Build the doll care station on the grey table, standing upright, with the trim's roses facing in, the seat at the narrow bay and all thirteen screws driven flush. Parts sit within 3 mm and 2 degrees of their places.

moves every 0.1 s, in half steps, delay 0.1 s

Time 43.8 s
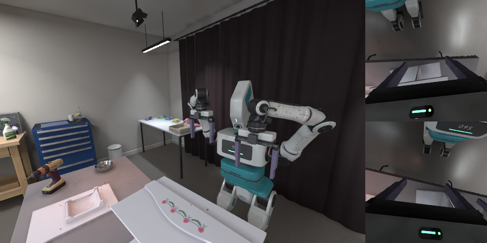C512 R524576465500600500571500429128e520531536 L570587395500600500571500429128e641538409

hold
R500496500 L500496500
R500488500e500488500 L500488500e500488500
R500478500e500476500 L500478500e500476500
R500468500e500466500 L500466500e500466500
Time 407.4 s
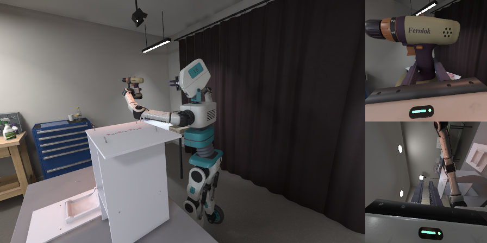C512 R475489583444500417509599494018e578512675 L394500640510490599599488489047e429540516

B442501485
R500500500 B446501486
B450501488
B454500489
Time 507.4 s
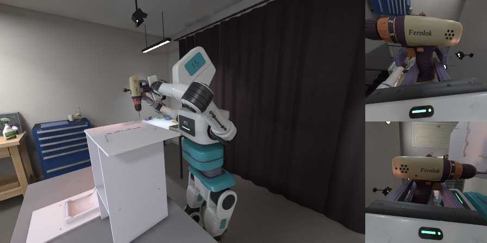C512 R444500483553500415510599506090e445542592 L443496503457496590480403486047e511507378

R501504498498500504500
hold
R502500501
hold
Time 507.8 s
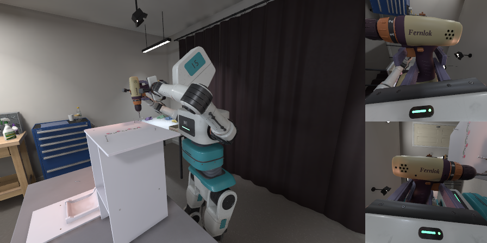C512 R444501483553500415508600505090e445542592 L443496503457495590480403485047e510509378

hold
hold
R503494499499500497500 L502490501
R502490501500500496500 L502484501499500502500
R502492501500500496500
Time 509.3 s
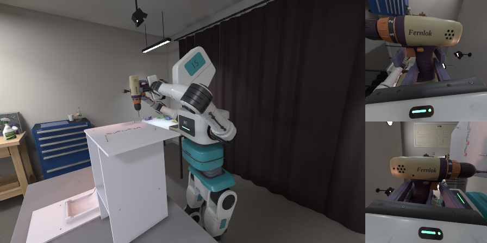C512 R444500484553497415513599505090e446542592 L443495503457494590482403485047e510508378

R502502501501500503500
hold
hold
hold
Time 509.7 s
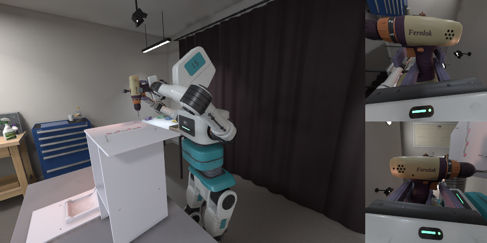C512 R444501484553498415512599505090e446542592 L443495503457493590483403485047e509509377

L502496501
R501500498499500502500
L502496501498500504500
hold
R502500501502500501500
L503496499501500503500
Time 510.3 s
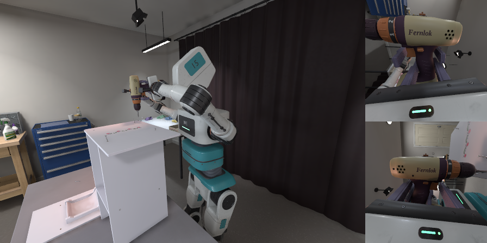C512 R444501483553498415511599505090e446542592 L443496503457493590484402485047e509509377

R503500499499500502500
R503500499499500502500
hold
hold
R502500501499500502500
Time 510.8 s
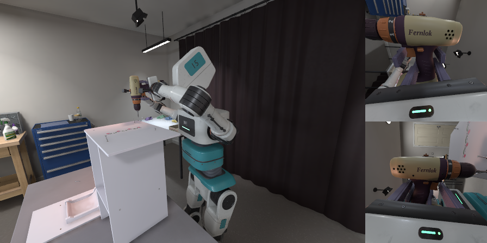C512 R444501483553499415510599505090e445542592 L443496503457493590485402485047e509510377

L501494498498500504500
L501496498
R501502498502500501500
R501504498 L502498501501500503500
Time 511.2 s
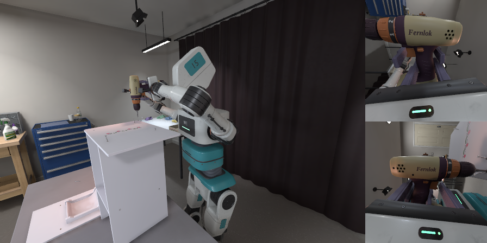C512 R444501483553499415509599505090e445542592 L443496502457493590486402485047e509510377

L502498501
hold
hold
hold
hold
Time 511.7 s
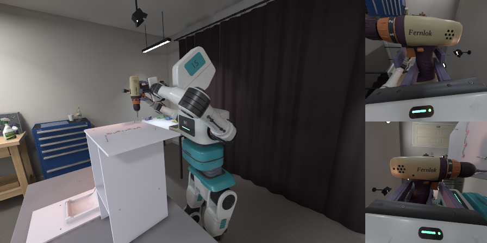C512 R444501483553500415509599505090e445542592 L443497503457492590487402485047e508511377

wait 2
R504500502 L504494500
L506494501
R504500500
R504502500 L502496501
R502504501 L500498500
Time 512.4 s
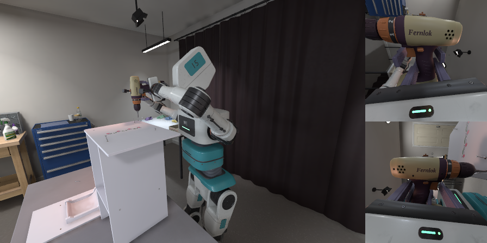C512 R444502484553500415509599505090e446542592 L443496503457492590487402485047e508511377

R502504501 L502500501
R503504499 L503500499
R503504499 L503500499
L503498499
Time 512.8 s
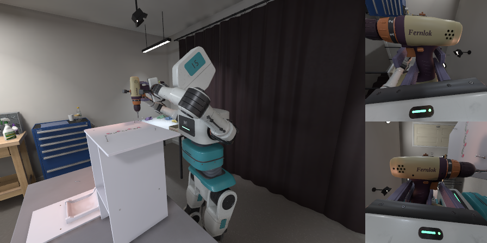C512 R444503484553500415509599505090e446543593 L443498503457492590487402485047e508512376

R502502501 L502498501500500500500
R502502501
R503502499 L502498501
hold
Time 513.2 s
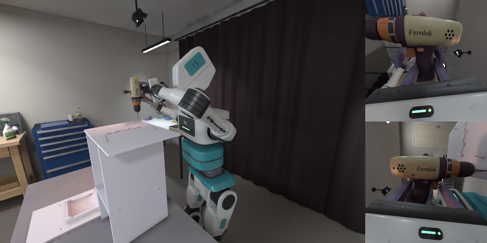C512 R444503484553500415509599505090e446543593 L443498503457492590487402485047e508512376

hold
R500500500
hold
hold
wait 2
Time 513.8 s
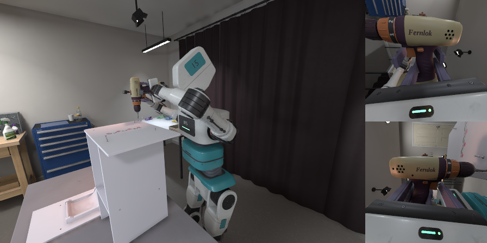C512 R444504484553500415509599505090e446543593 L443498503457492590487402485047e508512376

hold
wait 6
R502502501501500498460 L500498500501500498500
R502502501501500498460
R500500500500500500460
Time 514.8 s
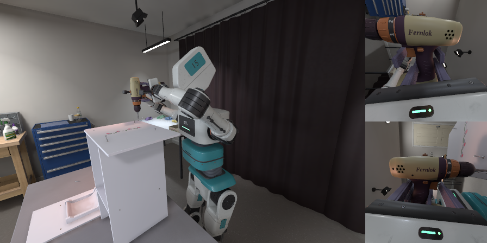C512 R444504484553500415510599506090e446543593 L443498503457492590487402485047e508512376

R501502498500500500500 L501500498502500496500
R501504498 L501502498
R500508500503500499460 L501504498
R495524497504500497460 L498506499
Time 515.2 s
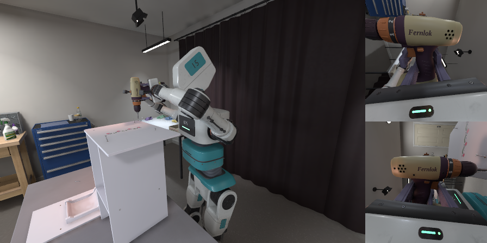C512 R445502484553499415509599504061e446543593 L444499503457492590488402486047e507512376

R493524496504500495490 L496506498504500493500
R495526497504500495490 L497508496
R494526495504500495490 L497508496
R493526496 L497510496504502491500
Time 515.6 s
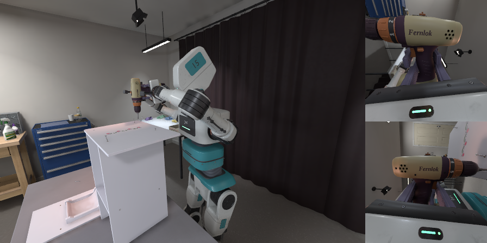C512 R445504484553499415509600505060e446544593 L444500503457492590489402485047e507514376

R493528496 L496510498
R493528496 L496510498
R493528496 L495510497
R491528496 L495510496
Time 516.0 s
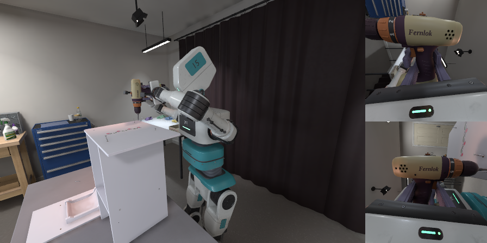C512 R445505484553499415508600505060e447544594 L444502503456492590489402485047e506514375

R491528496 L495508496
R491526496 L495508496
hold
R491524496 L495506496
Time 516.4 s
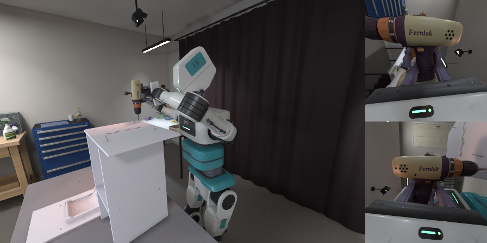C512 R445506484553500415508600505060e447544594 L444502503456491589489402485047e506515375

hold
R492524494504502493530
hold
hold
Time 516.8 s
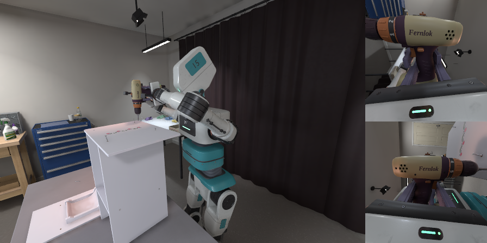C512 R445506484554500416508600505060e447544594 L444502503456491589490402485047e506515375

hold
hold
hold
hold
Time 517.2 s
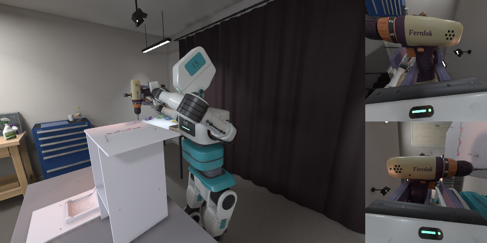C512 R445509484553500415510599506091e447545594 L444502503457491590488402484047e506516375

hold
hold
hold
R496502500
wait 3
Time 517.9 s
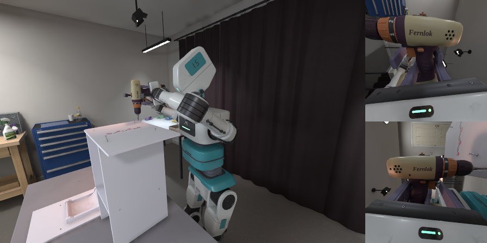C512 R445509484553500415511599506091e448545594 L444502503457491590488402485047e506516375

hold
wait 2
R496474498500500500500 L498482499501500494500
R496448498497500501500 L498456499500500496500
R506440492496500503500 L509434491502498501500
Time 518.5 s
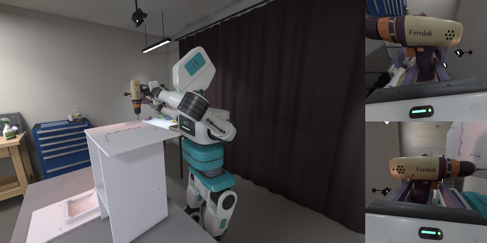C512 R444503483553499415511599506090e446543592 L443499503457493590484402485047e508512376

R519446485498502504500e488472483 L520432483501498507500
R527470473e495478491 L525460472
R527496468 L523486467503500504500
R516504477 L515500478
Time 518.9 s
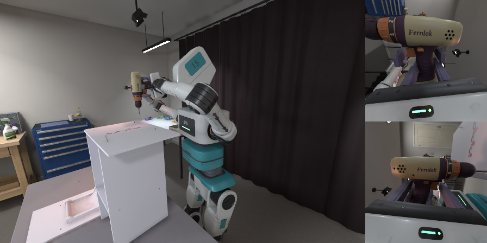C512 R448496479552500415509599505090e444539590 L447491498457492590486402484047e514509375

R506502492
hold
hold
L503494499
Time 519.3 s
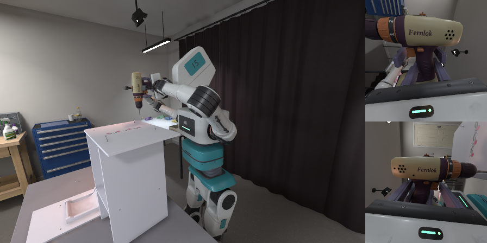C512 R449497478552499415509599505090e444539590 L448492497457491590487402483047e515511372

hold
hold
hold
R509502500 L507498499
R515506496 L515500496
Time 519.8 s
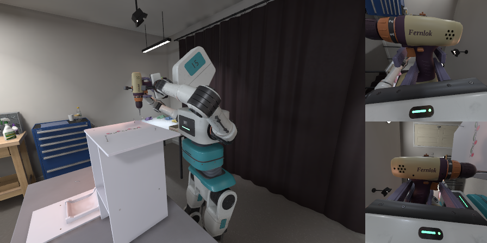C512 R449497477552499415509599505090e444539590 L448492497457490590487402483047e515511372

R520506496 L520500496
R519506498 L519500498
L511500501
L503496499499500502500
